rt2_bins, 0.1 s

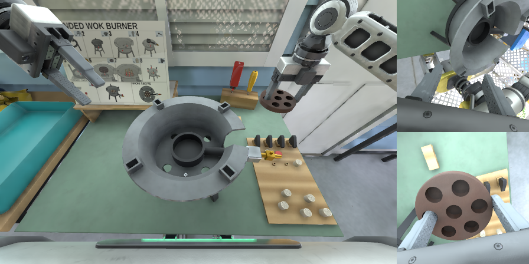R 475 -279 218, 0 -1 -100, -4 -100 1, 86. L 350 225 333, -33 -59 -73, 0 -78 63, 62. Base. Head 0 52. Camera 116 -1 495, 61 0 -79, 0 -100 0

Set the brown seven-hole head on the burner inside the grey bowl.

0 119 142 138 128 127 126 148 128 128 128 128 128 128 111 128 128 128 128 128
